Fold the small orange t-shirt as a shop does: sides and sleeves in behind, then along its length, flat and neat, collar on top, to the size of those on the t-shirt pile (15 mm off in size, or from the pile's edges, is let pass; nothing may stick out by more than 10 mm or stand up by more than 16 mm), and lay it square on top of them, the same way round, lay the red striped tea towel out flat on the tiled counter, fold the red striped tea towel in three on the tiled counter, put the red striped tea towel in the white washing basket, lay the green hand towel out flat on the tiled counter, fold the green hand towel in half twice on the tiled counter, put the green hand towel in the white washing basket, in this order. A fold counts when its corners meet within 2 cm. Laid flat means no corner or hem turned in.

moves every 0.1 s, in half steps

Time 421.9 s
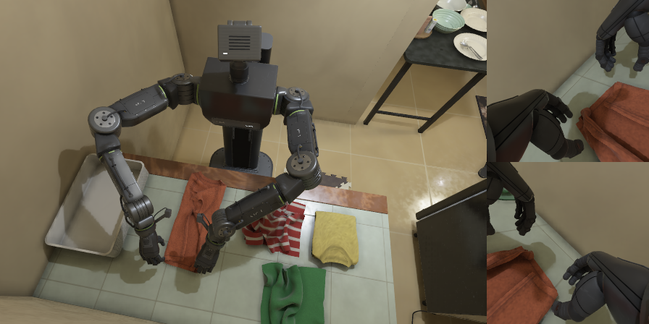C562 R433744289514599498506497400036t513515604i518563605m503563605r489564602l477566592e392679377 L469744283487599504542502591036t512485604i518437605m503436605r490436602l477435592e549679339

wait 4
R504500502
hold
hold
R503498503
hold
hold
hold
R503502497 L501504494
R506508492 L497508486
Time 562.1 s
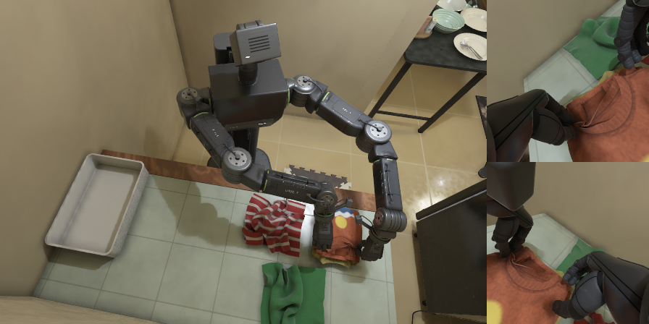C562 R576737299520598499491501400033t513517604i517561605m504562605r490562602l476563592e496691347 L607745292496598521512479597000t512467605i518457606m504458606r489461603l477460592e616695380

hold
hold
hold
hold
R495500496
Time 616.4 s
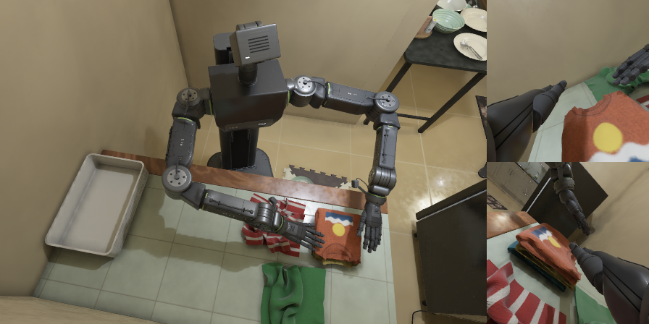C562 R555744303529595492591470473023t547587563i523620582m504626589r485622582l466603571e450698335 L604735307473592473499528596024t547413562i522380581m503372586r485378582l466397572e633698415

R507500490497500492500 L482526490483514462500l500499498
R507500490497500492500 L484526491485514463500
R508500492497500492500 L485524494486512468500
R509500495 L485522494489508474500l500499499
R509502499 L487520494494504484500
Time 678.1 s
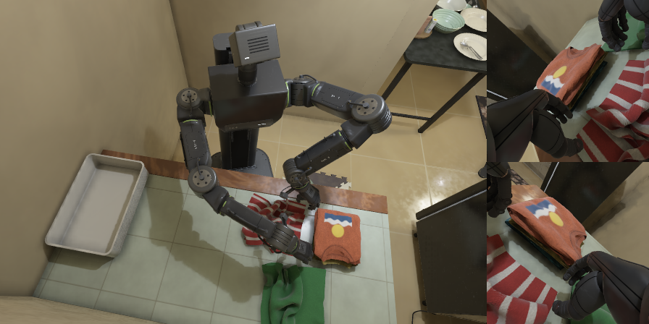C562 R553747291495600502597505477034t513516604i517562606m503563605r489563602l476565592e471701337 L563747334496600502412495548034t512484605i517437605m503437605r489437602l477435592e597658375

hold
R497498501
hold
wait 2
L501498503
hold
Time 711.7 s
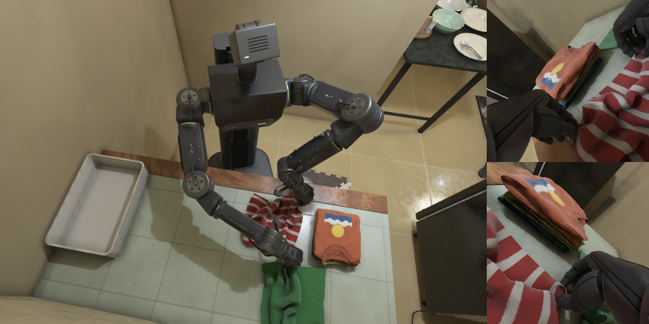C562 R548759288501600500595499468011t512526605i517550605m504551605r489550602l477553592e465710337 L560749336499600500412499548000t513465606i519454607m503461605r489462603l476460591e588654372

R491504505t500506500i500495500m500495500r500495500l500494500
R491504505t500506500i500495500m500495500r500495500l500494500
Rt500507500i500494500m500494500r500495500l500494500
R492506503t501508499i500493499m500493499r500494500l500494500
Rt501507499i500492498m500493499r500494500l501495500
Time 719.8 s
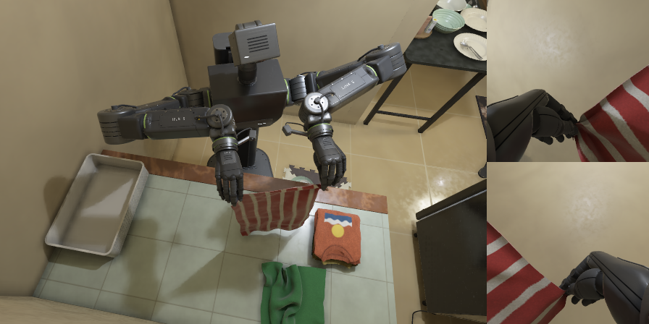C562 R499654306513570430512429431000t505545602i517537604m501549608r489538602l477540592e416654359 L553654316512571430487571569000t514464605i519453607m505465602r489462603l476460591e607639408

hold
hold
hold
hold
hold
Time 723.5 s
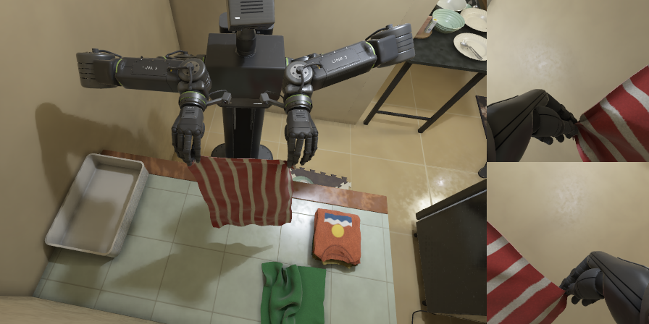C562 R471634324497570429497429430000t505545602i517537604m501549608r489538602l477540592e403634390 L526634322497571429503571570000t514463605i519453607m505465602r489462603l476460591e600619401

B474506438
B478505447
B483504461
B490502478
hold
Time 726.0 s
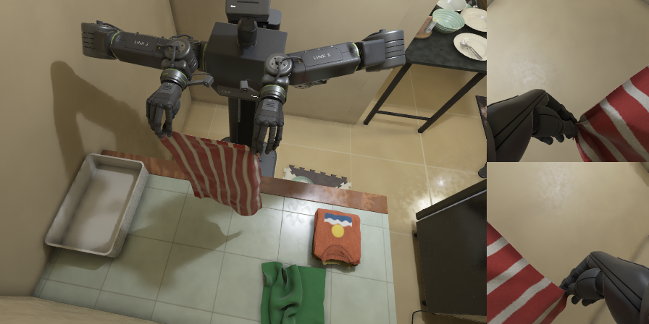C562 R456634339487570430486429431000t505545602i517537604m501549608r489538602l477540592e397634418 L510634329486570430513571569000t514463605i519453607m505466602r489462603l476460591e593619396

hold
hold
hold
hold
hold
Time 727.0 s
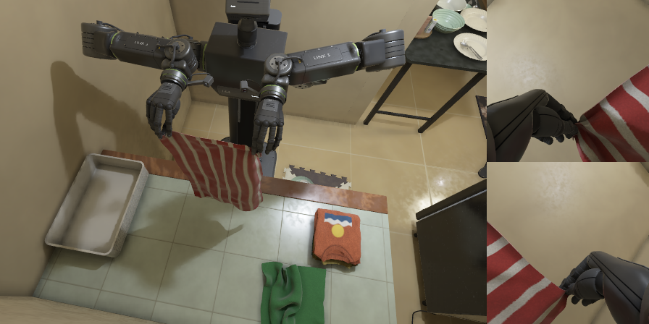C562 R456634339487570430486429431000t505545602i517537604m501549608r489538602l477540592e397634418 L510634329486570430513571569000t514463605i519453607m505466602r489462603l476460591e593619396

hold
hold
hold
hold
hold
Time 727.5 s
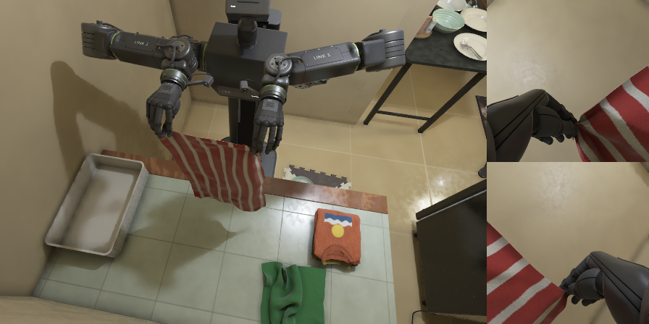C562 R456634339487570430486429431000t505545602i517537604m501549608r489538602l477540592e397634418 L510634329486570430513571569000t514463605i519453607m505466602r489462603l476460591e593619396

hold
hold
hold
hold
hold
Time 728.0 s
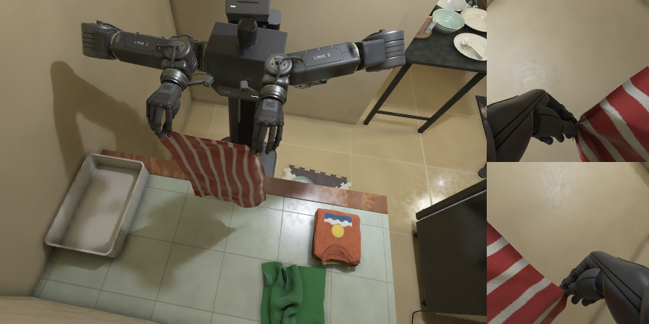C562 R456634339487570430486429431000t505545602i517537604m501549608r489538602l477540592e397634418 L510634329486570430513571569000t514463605i519453607m505466602r489462603l476460591e593619396

hold
hold
hold
hold
hold
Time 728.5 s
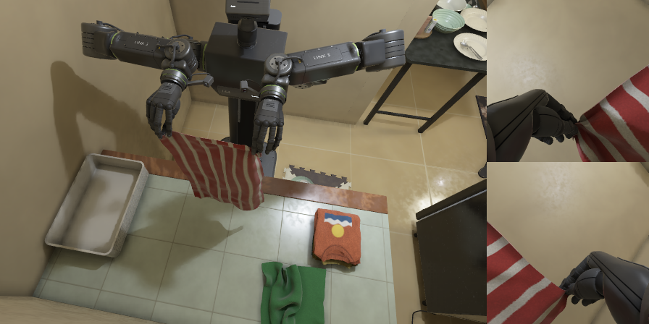C562 R456634339487570430486429431000t505545602i517537604m501549608r489538602l477540592e397634418 L510634329486570430513571569000t514463605i519453607m505466602r489462603l476460591e593619396

hold
hold
hold
hold
hold
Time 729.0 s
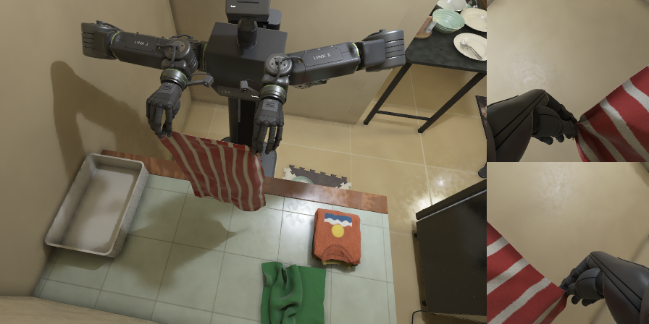C562 R456634339487570430486429431000t505545602i517537604m501549608r489538602l477540592e397634418 L510634329486570430513571569000t514463605i519453607m505466602r489462603l476460591e593619396

hold
hold
hold
hold
hold
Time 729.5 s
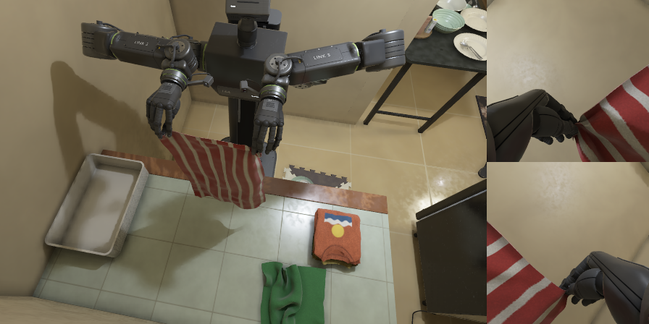C562 R456634339487570430486429431000t505545602i517537604m501549608r489538602l477540592e397634418 L510634329486570430513571569000t514463605i519453607m505466602r489462603l476460591e593619396

hold
hold
R495502487e503498499 L497504486
R489506469497500501500e502502494 L494508469497500501500
R485510454e503508488 L487512453
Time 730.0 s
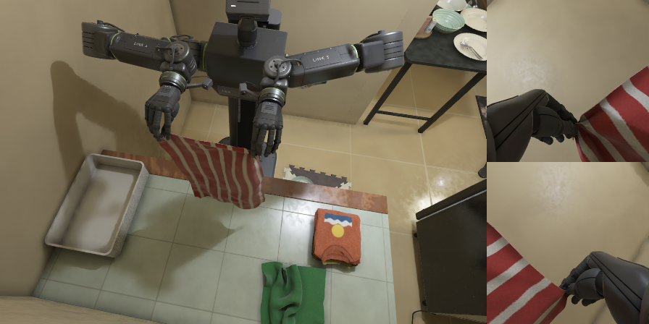C562 R455634336487570430487428432000t505545602i517537604m501549608r489538602l477540592e397634418 L509634326486570430513571569000t514463605i519453607m505466602r489462603l476460591e592619394

R482514446497500501500e502514481 L484514445496500500500
R480516439495500502500e503518477 L484516441496498500500
R479516437e504518476 L483518438495498502500
R480516435495500502500 L483518434495498502500
R479518432495500502500 L482520431495500502500
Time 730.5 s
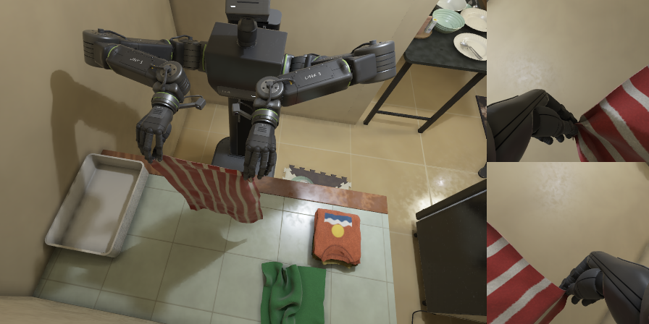C562 R452637323486568428487426433000t505545602i517537604m501549608r489538602l477540592e398637414 L505637313487568428512573567000t514463605i519453607m505466602r489462603l476460591e586621388

R479520428493500501500 L483522428493500501500
R480522426 L482524425493500501500e463522458
R478524423493500501500 L481524422493500501500e461522459
R479524421 L481524422493500501500e457524458
R477524421492498503500 L481526422493500501500e455530457
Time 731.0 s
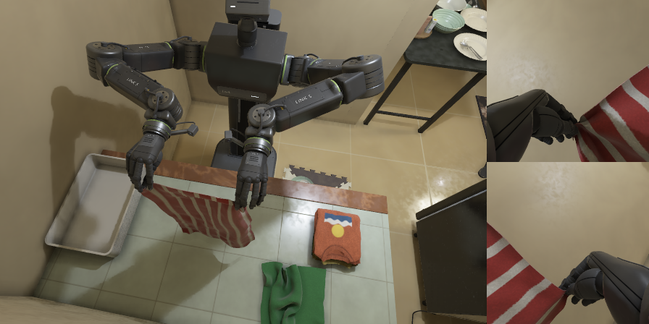C562 R447642306486565425488424436000t505545602i517537603m501549608r489538602l477540592e401641407 L500642296486565425512576563000t514463605i519453607m505466602r489462603l476460591e578625379

R477526421 L482528420493500501500e455534457
R478528419492500503500 L482528420493500501500e454538456
R480528420493500501500 L483528419492498503500e451540457
R482528420493500501500 L482530420492498503500
R481528422493500501500e536528457 L484530421492500503500
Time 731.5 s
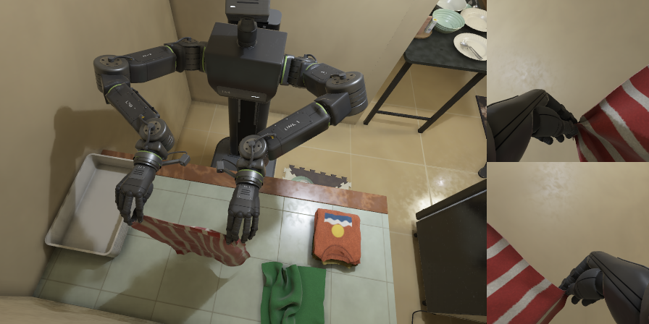C562 R443648289486562422489421439000t505545602i517537603m501549608r489538602l477540592e406647399 L496647279486561422511579560000t514463605i519453607m505466602r489462603l476460591e569632371

R481530422492500503500e540528456 L485530424493500501500
R484530426492500503500 L487530425493500501500
R486528426492500503500 L488530427493500501500
R487530429493500501500 L489530430492500503500
R488530432493502501500 L490530433492500503500
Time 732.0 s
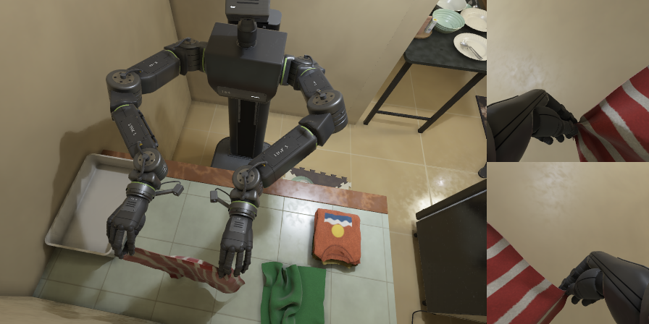C562 R440654272486558420490418443000t505545602i517536603m501549608r489538602l477540592e414653390 L493653263485557419510582556000t514463605i519453607m505466602r489462603l476460591e558642364

R488528436493502501500 L493530436493500501500
R490526441493500501500 L493528440493500501500
R491524446493500501500 L496526444
R491524450 L495526450495500502500
R493522456495502502500 L497524457
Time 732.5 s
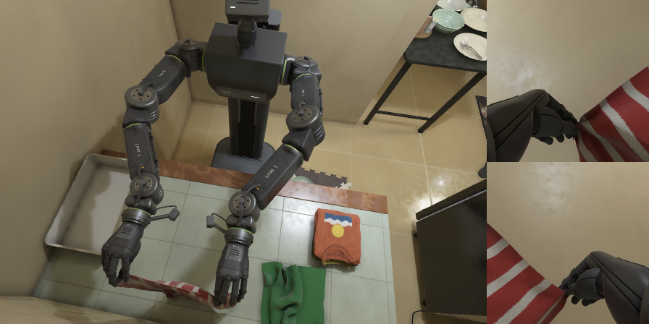C562 R438658261486555417490416446000t505545602i517536603m501549608r489538602l477540592e426660383 L491658251484555418510584554000t514463605i519453607m505466602r489462603l476460591e546653360

R497516472 L499518471496498500500
hold
hold
hold
L503498508
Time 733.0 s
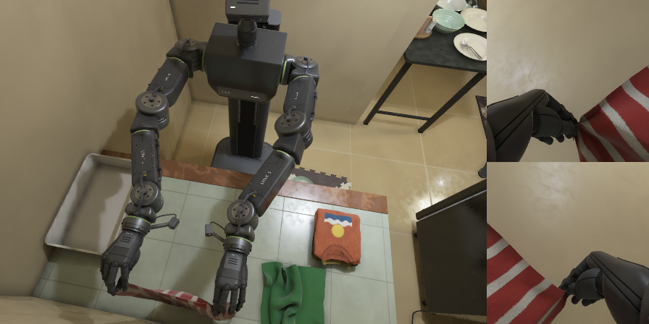C562 R437660256485553417490415448000t505545602i517536603m501549608r489538602l477540592e434663380 L490660247485553417510585552000t514463605i519453607m505466602r489462603l476460591e539659360

hold
hold
hold
R499510513 L506510511
R501520518 L506522518
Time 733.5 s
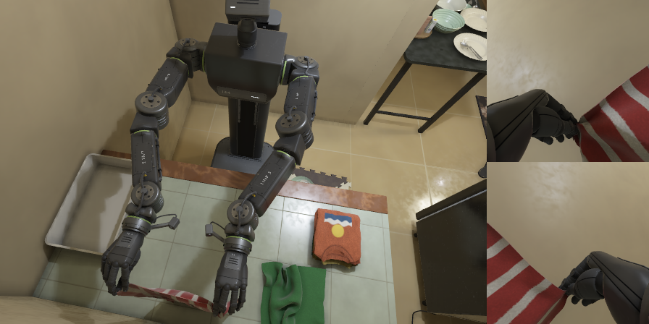C562 R437661257485553417490415448000t505545602i517536603m501549608r489538602l477540592e433664380 L490661247485553417510585552000t514463605i519453607m505466602r489462603l476460591e539659360

R501530522e468510508 L508532523502500501500
R502534525502498501500 L507534525
R503536528 L508536527
R503538529 L509538530503502499500
R503538534504500500500 L510538533504500500500
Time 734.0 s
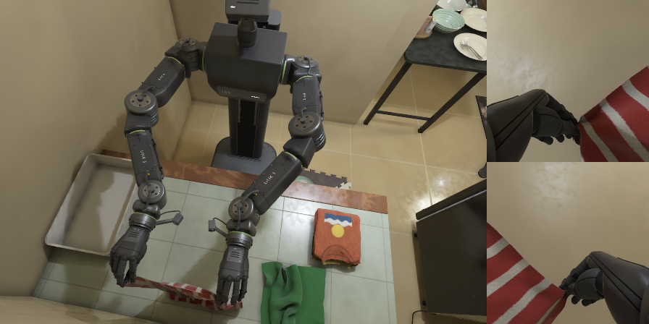C562 R438669261485554417491416447000t505545602i517536603m501549608r489538602l477540592e424666382 L491669252485554417510584553000t514463605i519453607m505466602r489462603l476460591e548659359

R504536537505500498500 L511536535506500501500
R506534542507500499500 L511534540507500499500
R506534546507500499500 L512534544507500499500
R507534549507500499500e463500519 L510534548507500499500
R507534551509500499500 L511536550509500499500e533492503
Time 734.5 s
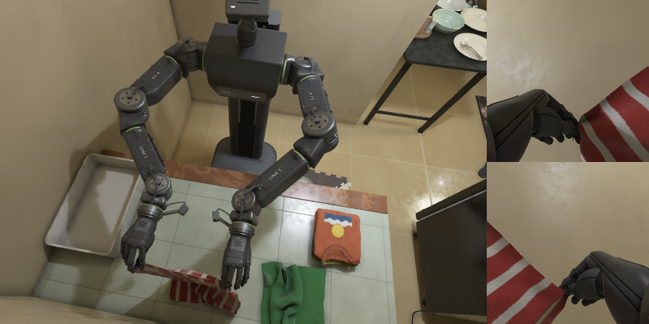C562 R440677270485558420490418443000t505545602i517536603m501549608r489538602l477540592e415667386 L493677260485558420510582557000t514463605i519453607m505466602r489462603l476460591e557658358

R507536551509500499500 L511536550510500498500
R507538551509500499500 L512538549510500498500
R507540549510500498500 L512540549510500498500
R507540549510500498500 L512542549510500498500
R507540551510500498500 L512544549
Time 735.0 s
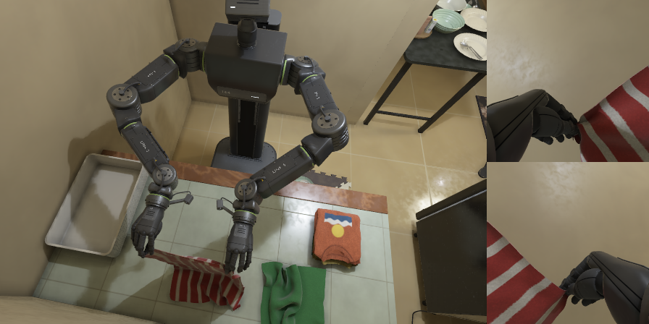C562 R441684279486562423489422439000t505545602i517536603m501549608r489538602l477540592e408668391 L495684269486562423511578561000t514463605i519453607m505466602r489462603l476460591e564657359

R508542551509500499500 L511544550509500499500e523506501
R508544551509500499500 L511544550510500498500e521502502
R508544551509500499500 L512544553510500498500e519504502
R508544553509500499500 L512546553510500498500e519506502
R508546553509500499500 L512548553510500498500e519510502
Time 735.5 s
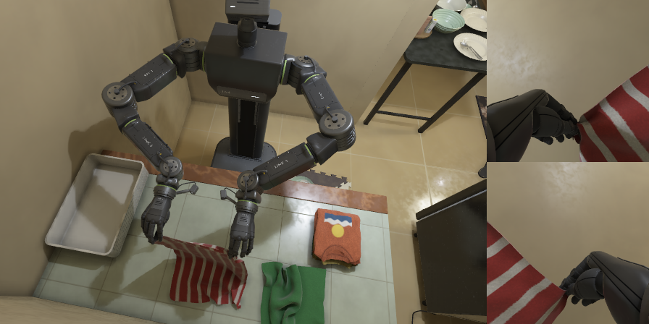C562 R443695290487567427488426434000t505545602i517536603m501548608r489538602l477540592e403671395 L497695281486567427512574566000t514463605i519453607m505466602r489462603l476460591e570657360

R508546551510500498500 L513548551510500498500e517512501
R507546551510500498500 L513548551510500498500e517514501
R508546551510500498500 L511546550509500499500e513510501
R508546553509500499500 L511546550509500499500
R508546553509500499500e486512513 L510546552510500498500
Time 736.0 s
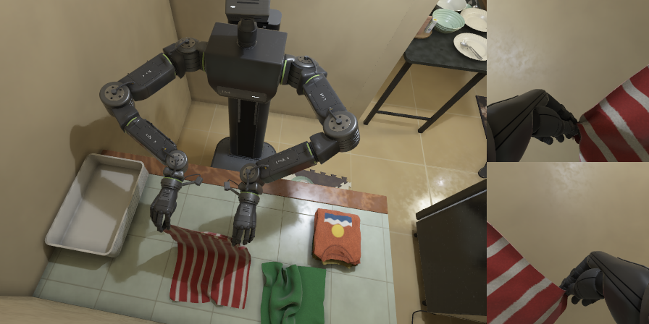C562 R445705301488572431487430429000t505545602i517536603m501548608r489538602l477540592e399674398 L499705291487572431513570570000t514463605i519453607m505466602r489462603l476460591e574659360

R508546551509500499500e489508511 L512546553510500498500
R507544551510500498500 L513546551510498498500
R508544551510500498500 L513546551510498498500
R508544551510500498500 L512546549510500498500
R507544549509500499500 L511544550510500498500
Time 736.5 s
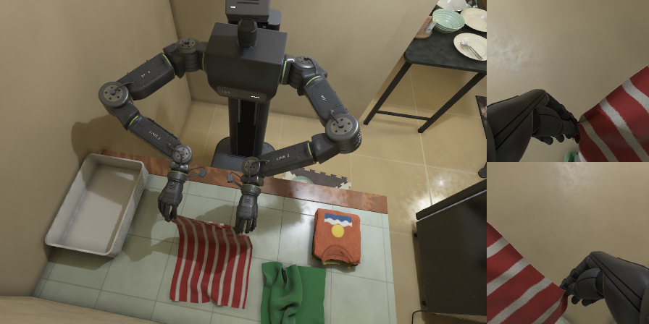C562 R447714311489576436486435425000t505545602i517536603m501548608r489538602l477540592e396677401 L501714301488576436514565575000t514463605i519453607m505466602r489462603l476460591e576662360

R507542549509500499500 L510544548510500498500e503512499
R507540549509500499500 L512542549510500498500
R507540549512500498500 L511542546510500498500
R506540546512500498500 L511540546510500498500
R507540544510500498500e495508507 L511540546510500498500
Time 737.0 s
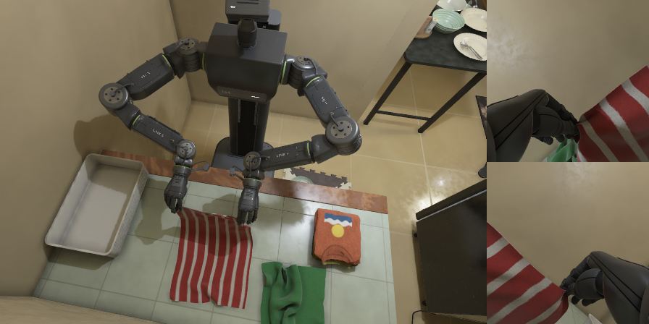C562 R449722320489580441486440421000t505545602i517536603m501548608r489538602l477540592e394680403 L502722310489580441515560579000t514463605i519453607m505466602r489462603l476460591e577666360

R507538544509500499500e495508507 L512538544510498498500
R508536543509500499500 L511538541509500499500
R506536542509500499500 L509536541507500499500
R505534539509500499500 L509536541507500499500
R505532539507500499500 L509532539508500497500e498516499
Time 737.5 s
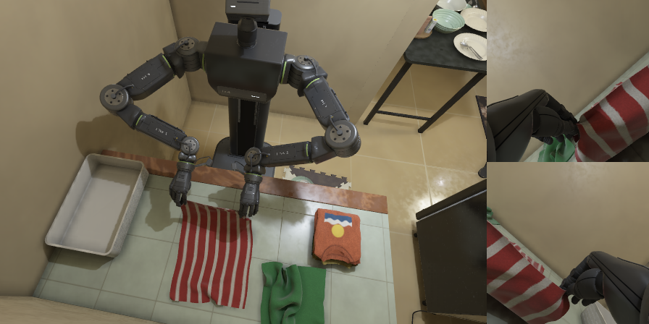C562 R450731329490584446485445418000t505545602i517536603m501548608r489538602l477540592e393683405 L504731320490583446515555582000t514463605i519453607m505466602r489462603l476460591e578669360

R506530537507500499500 L508532536508500497500e496512498
R505530535507500499500 L507530534507500499500e486498496
R506528533507500499500 L507528534507500499500e464470493
R504524530507500499500 L507524529507498499500e451452492
R502516520 L507516520e461460494
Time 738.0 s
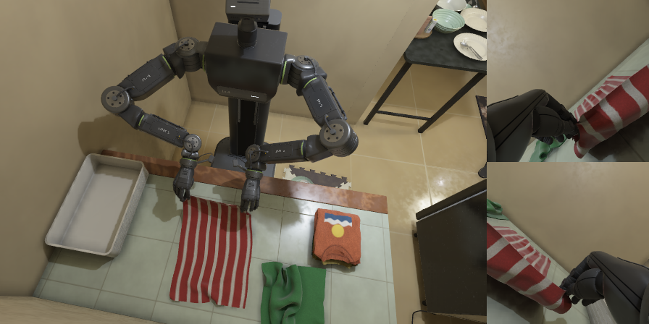C562 R452736335491586450484449415000t505545602i517536603m501548608r489538602l477540592e393686406 L505737326490586450515551584000t514463605i519453607m505466602r489462603l476460591e574667359

Le479480498
L504502506
hold
hold
hold
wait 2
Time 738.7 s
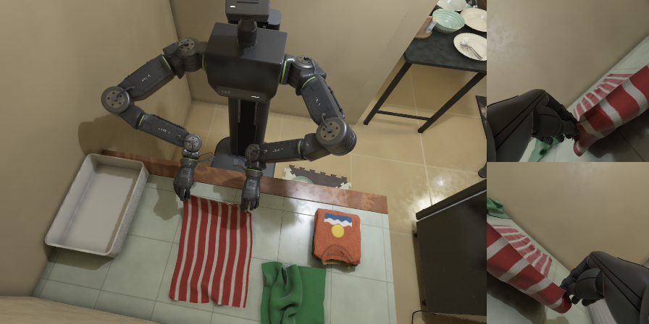C562 R452738336491587451484450415000t505545602i517536603m501548608r489538602l477540592e393686406 L505738327491587451515550585000t514463605i519453607m505466602r489462603l476460591e571664359

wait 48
L502500501
R498500499 L502500496 B499500500
R498500495 L501500492 B496500500
R498498490 L501498487 B493500500
R497496486 L500498485e494494499 B491500500
R494496478 L498498480e498496499 B490500500
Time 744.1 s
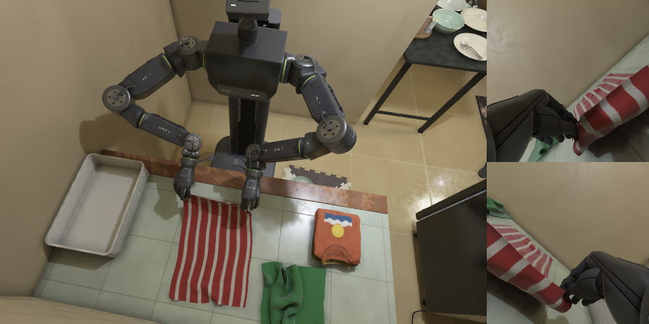C562 R452738337491587451484450415000t505545602i517536603m501548608r489538602l477540592e394686408 L505738327491587451515550585000t514463605i519453607m505466602r489462603l476460591e571664361

R493498471 L497498472e498498499 B488500500
R493500466 L495500465e498500499 B486500500
R493500466 L496498463e492500499 B485500500
R493498466 L496498463 B485500500
R492498464 L494498463 B485500500
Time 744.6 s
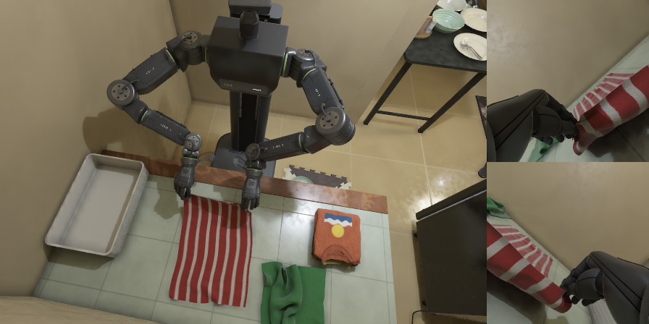C562 R452738338491587451484450415000t505545602i517536603m501548608r489538602l477540592e397686414 L505738328491587451515550585000t514463605i519453607m505466602r489462603l476460591e572664369

R492498462 L494500463 B485500500
R492498464 L495498465 B486500500
R492498468e510492487 L496498468 B487500500
R493498471 L497498471 B489500500
R495498476 L498498475e492500499 B491500500
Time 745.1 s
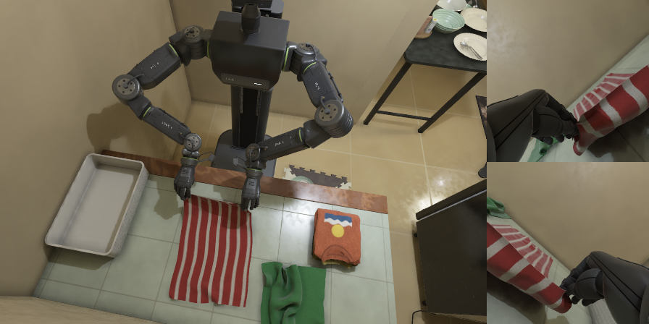C562 R452738337491587451484450415000t505545602i517536603m501548608r489538602l477540592e400685418 L505738328491587451515550585000t514463605i519453607m505466602r489462603l476460591e572664375

R495498481 L498498480e492498499 B493500500
R495498487 L499498487 B495500500
L499498491
R499498497
hold
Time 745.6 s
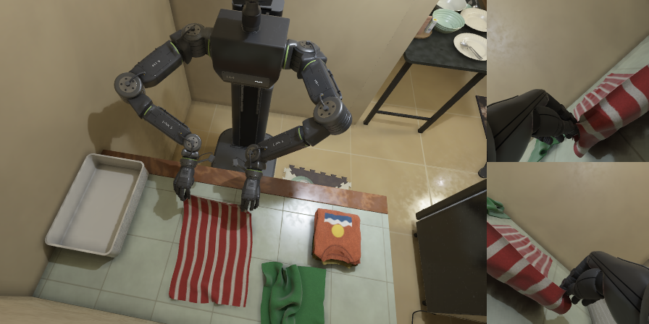C562 R452738336491587451484450415000t505545602i517536603m501548608r489538602l477540592e401684420 L505738327491587451515550585000t514463605i519453607m505466602r489462603l476460591e571664377

hold
L503498503
L503498503
hold
hold
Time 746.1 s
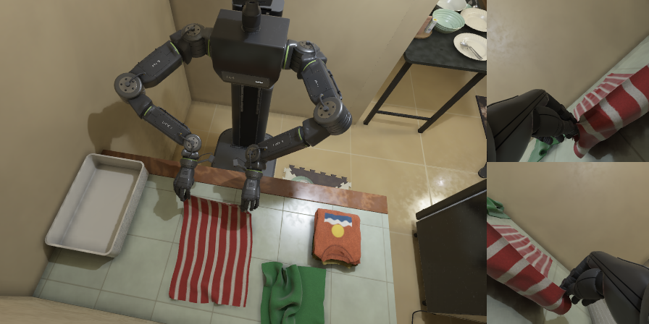C562 R452738336491587451484450415000t505545602i517536603m501548608r489538602l477540592e401684420 L505738327491587451515550585000t514463605i519453607m505466602r489462603l476460591e571664377

R502506510 L502506510500502500500
R506512518502498501500 L506512518e515522500
R509520525502496501500 L509520525503504499500e522534501
R509524530503494499500 L512524529503504499500e532544503
R510528533503494499500 L513528532503506499500e535546504
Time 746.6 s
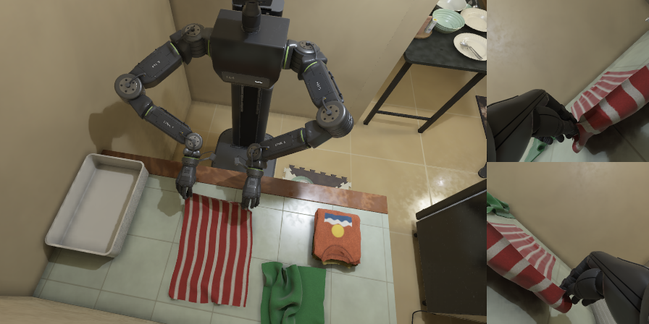C562 R453741340493587451486451414000t505545602i517536603m501548608r489538602l477540592e401686420 L506741330490587452517549586000t514463605i519453607m505466602r489462603l476460591e574668378

R511530535503494499500 L512530533503506499500e537550505
R510532537503494499500 L513532536503508499500e537552509
R511534540504494500500 L515534537503506499500e537556511
R512534538504494502500 L514534539503506499500e536554513
R514534539504494502500 L515534537503506499500e529546513
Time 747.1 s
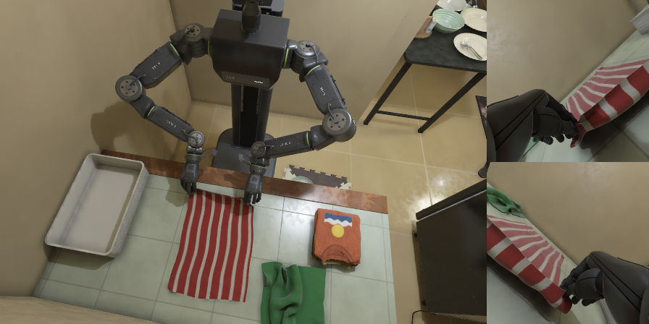C562 R456748347495588453490453412000t505545602i517536603m501548608r489538602l477540592e400689422 L508748338489588454521547586000t514463605i519453607m505466602r489462603l476460591e582679379

R513534536502494501500 L517534538503506499500e527544514
R515534537503494499500 L515534535502506501500e532542516
R514532534 L516532533502506501500
R514530532503496499500 L515530530
R514528528 L512528527
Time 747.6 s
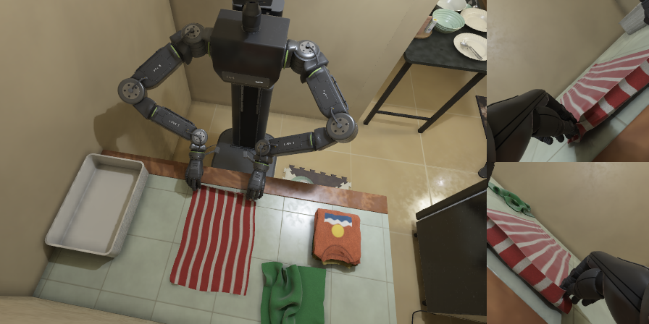C562 R459755354496589454492454411000t505545602i517536603m501548608r489538602l477540592e400693424 L511755344487589456525546585000t514463605i519453607m505466602r489462603l476460591e587687382

R511524524 L511524524e513526510
L508516517e509522508
Le507512505
R503502503
hold
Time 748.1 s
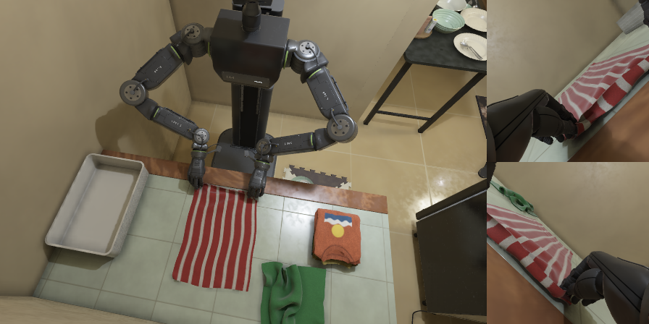C562 R460758356497589455493454411000t505545602i517536603m501548608r489538602l477540592e400696424 L512757347487589456525546585000t514463605i519453607m505466602r489462603l476460591e589690383

hold
hold
R500496504504500502500t511525485i498488493m503485492r500502500l499502500 L502502505505500498500t503466481i496524489m499501499r500498500l500498501
R499494508506500501500t509505497i500505501m502497496r500507500l497511501 L504500506508500497500t501486493i498509496m499490502r499488501l498490502
R499494508509500499500t506479503i501522503m502511498r499519501l498521501 L503498508508500497500t499513500i499490500m499478504r499481501l499481501
R501494509509502499500t507473503i501525502m502513498r500525501l500520500 L505496509508498497500t499522500i499485499m499476504r500480500l501478500
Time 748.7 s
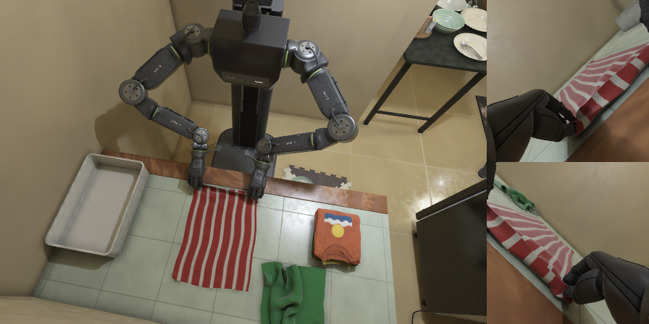C562 R460757357497590457493457410000t506543601i518542604m501552607r489546603l475551593e400695424 L513758347488590459525543587000t513462604i519449607m504459602r488451603l475450593e589689383

R501494509509502499500t508467503i499521500m503513498r501517500 L503496508510498498500t499528500i498484498m500480503r501488499l502485499
R501494509509502499500t504482500i499512499m502508499r501508499l501506499 L503496508510498498500t500521499i499491498m500487501r501492499
R501496509511500500500t502488500i500505500m501503500l501504499 L502498510510498498500t500518499i500498499m500493500l501497499
R502498510511500500500t500489500i500501500 L502500510510500498500t500516500i500501500m500497500
R502498510511500500500t500490500 L502500512511500496500t500517500
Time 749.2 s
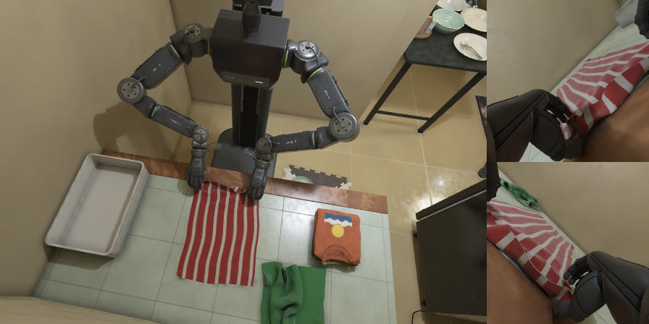C562 R460756359496593464492464407036t514516603i518564605m504564605r490564602l477566592e399693424 L513757349490593465525536590035t513484602i518436605m503436605r489436602l477434592e590687383

R501500509510502498500t499491501i500499500e502490494 L501500509511500496500t500514501i500501500
R501500507510502498500e503488493 L501500507510498498500
R499500506510502498500 L501502507510498498500t499510502
R501500507509502499500t499495501 L501502507510498498500
R501500507509500499500t499496501 L503502508510500498500t499508501
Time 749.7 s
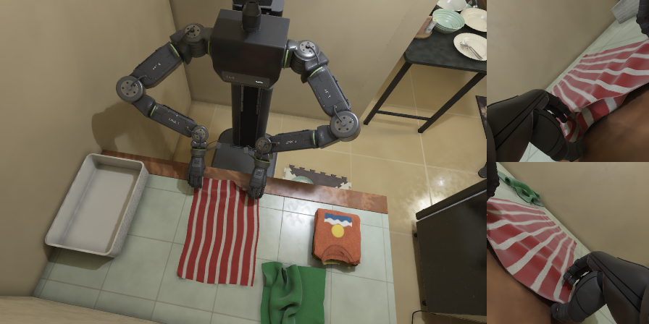C562 R460756360497596471490470405039t513512604i518563605m504564605r490564602l477566592e399690423 L513756350492596472525529592039t513488604i518436605m503436605r489436602l477434592e590685383

R501500507509500499500t499497501 L503504508510500498500t499507501
R500500504509500499500t499498500 L502504505510500498500
Rt499498500 L502502505t499505500
Rt499499500
R501498503t499500500 Lt499505500
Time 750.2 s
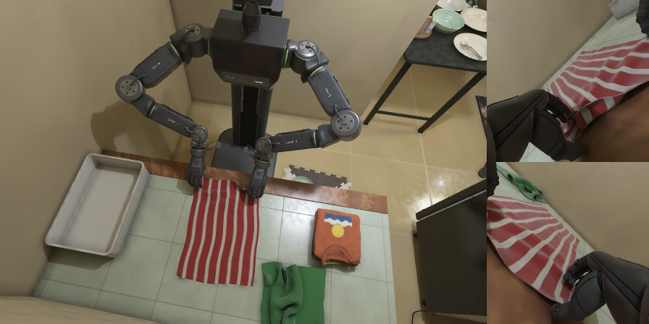C562 R460756361497597476490476404039t512512605i518563605m504564605r490564602l477566592e399689423 L514757351494597477525523594040t513489604i518436605m503436605r489436602l477434592e590684383

Lt499503500
Rt500501500 Lt499502500
Rt501503500 Lt499501501
Lt499500501
hold
R502500501 Lt500499500
R503500499
Lt500499499
Lt500498499
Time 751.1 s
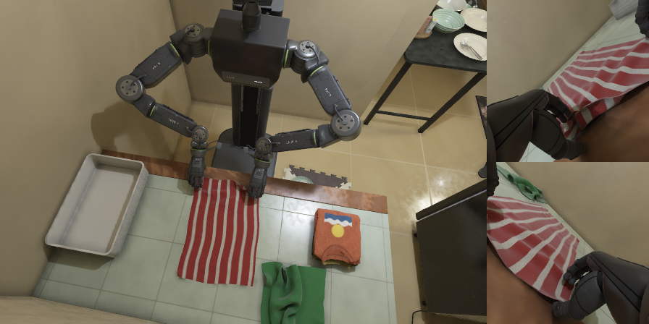C562 R460756361497597476490475404037t513515605i518563605m504564605r490564602l477566592e400689423 L514757351494597478525523594039t512488605i518436605m503436605r489436602l477434592e590684383

L500502500t500497499
hold
Lt500498500
R500498504 L500500500503498497500
R501498507 L501500498512498497500
R502498510 L500498496520498493500t500499500
